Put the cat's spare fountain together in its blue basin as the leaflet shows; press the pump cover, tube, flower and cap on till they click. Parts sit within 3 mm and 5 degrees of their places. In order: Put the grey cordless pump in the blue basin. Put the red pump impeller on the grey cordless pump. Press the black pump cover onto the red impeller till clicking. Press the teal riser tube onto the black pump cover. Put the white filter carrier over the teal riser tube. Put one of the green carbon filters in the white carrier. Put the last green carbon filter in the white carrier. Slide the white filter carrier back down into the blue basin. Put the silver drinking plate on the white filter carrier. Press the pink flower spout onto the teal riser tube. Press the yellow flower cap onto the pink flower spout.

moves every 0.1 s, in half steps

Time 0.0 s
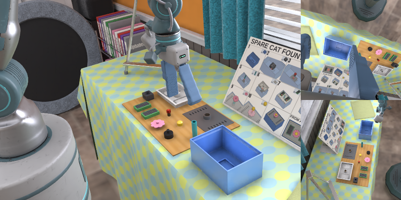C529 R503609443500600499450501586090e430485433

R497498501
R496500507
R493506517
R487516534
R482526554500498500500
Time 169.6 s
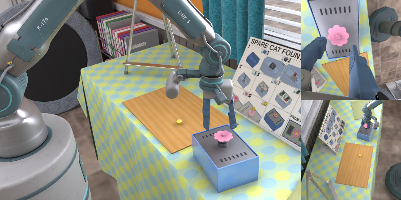C529 R527647456492600499401492509062e469513442

R460508594
R457518603
R455524603502502502474
R455532601
R455536599502500502500
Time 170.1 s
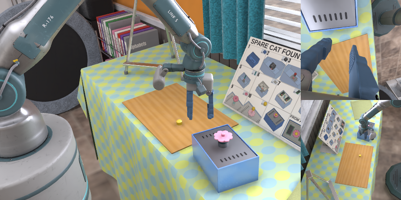C529 R516653482490600500401490510038e466515457

R456538599502500502500
R458540597502500502500
R460544595502500502500
R459548591
R466552580502500502500
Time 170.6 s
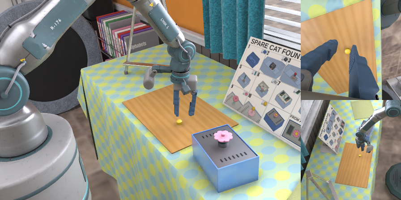C529 R506666508489599500401489510036e465524474

R471550563502500502500
R484540539
R491526518
R496512503
hold
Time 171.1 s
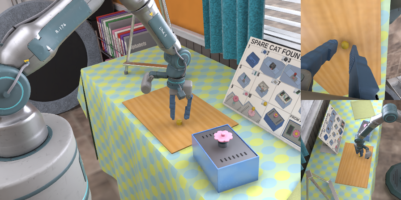C529 R502674515488599500401488510036e465532482

R500498498
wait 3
R499498496
hold
hold
R500500498
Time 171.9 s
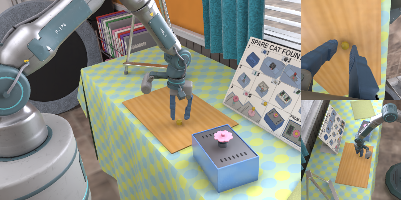C529 R503674515488599501401488509036e466532481

R500508500
R498516500
R498522500
R500522500
R500518500
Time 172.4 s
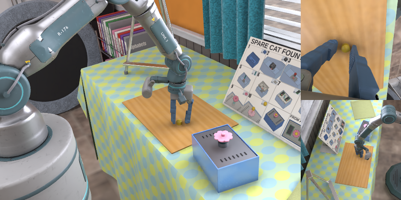C529 R503679515488599501401488509036e467536483

R500512498
R500504498
R502500498
hold
R500498498500500500464
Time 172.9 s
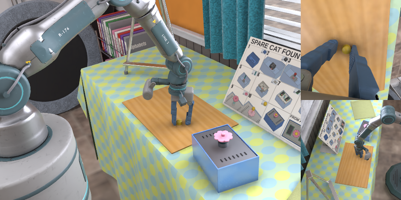C529 R503681515488599501401488509036e468537483

hold
hold
hold
hold
hold
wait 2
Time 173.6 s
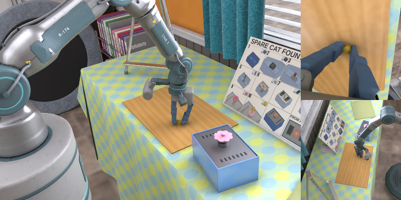C529 R503681515488599501401488509021e468537483

R499480496
R502462489
R513444468
R526438443
R536438421500500502500
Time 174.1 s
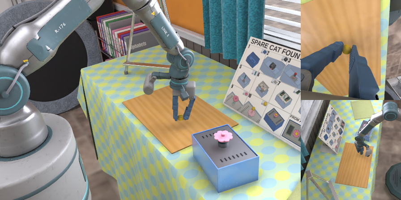C529 R506671509488599501401488509021e467529477

R542444408
R543450402
R543452402
R543452402
R543452402
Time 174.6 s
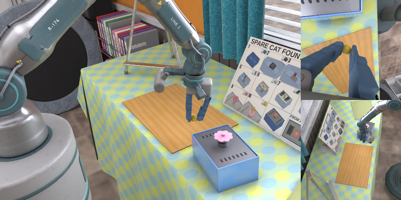C529 R516659487487599502401487509021e470520460

R543452402
R545452404
R545452404
R542454406
R537466415
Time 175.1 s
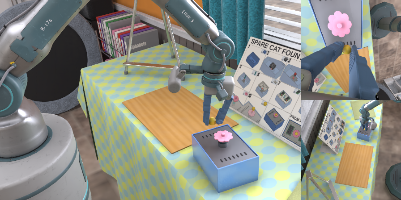C529 R529646458487599501401487510021e471515444

R531482430
R519504454
R509516478
R501514494
hold
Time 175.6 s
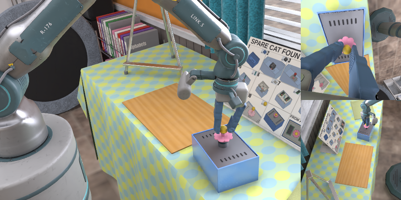C529 R534646448487599501401487510021e473517438

hold
hold
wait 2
R496498503
hold
R496496503
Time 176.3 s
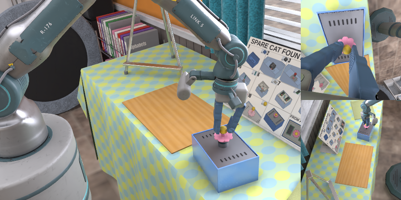C529 R534647448487599501401487510021e473517438

R496496503
hold
hold
R498498500500500502500
R498502500499500504500
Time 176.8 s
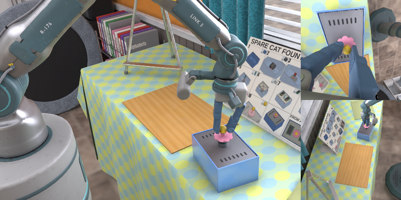C529 R534646448487599501401487510021e473517438

R496504499
R496506501
R498504500
R498504500
R498504500
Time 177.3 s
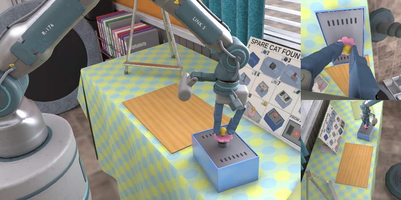C529 R534648448485599500402485510021e475519439

R498504500
R498504500
R498506500
R496508501
R496506501
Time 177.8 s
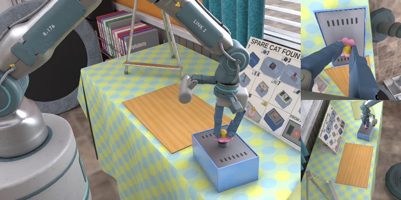C529 R534650448485599500402485510021e475520439

R496508501
R496512501
R496512501
R496512501
R496510501
R496508501
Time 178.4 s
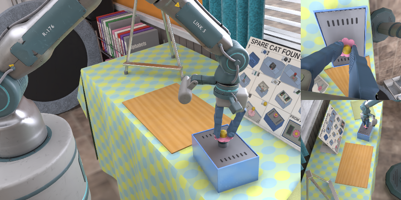C529 R534650448485599500402486510021e476521439

R496504501
R496500501
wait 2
R496498501500500500511
hold
R494494501
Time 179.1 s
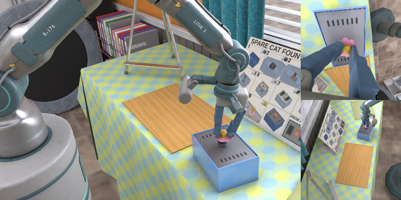C529 R534650448485599500402485510022e475520439

R494490501
R496478501
R496460501500500500540
R488438500
R477426498
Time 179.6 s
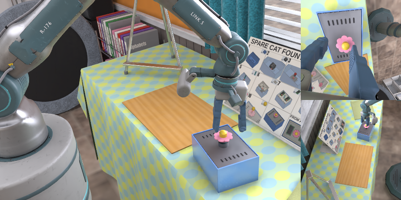C529 R534645448485599500402485510058e472515438

R461420495
R448422493
R446434493
R452448494
R465464496
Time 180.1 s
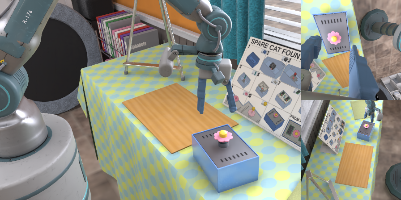C529 R522625446486599500401486510072e458501436

R475476496
R486488498
hold
hold
hold
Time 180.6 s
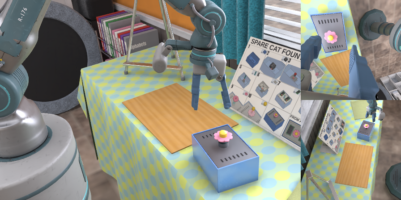C529 R519622446485599500402485510072e455499436

hold
hold
hold
hold
hold
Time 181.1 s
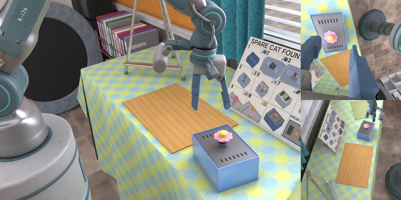C529 R519622446485599500402485510072e455499436

hold
hold
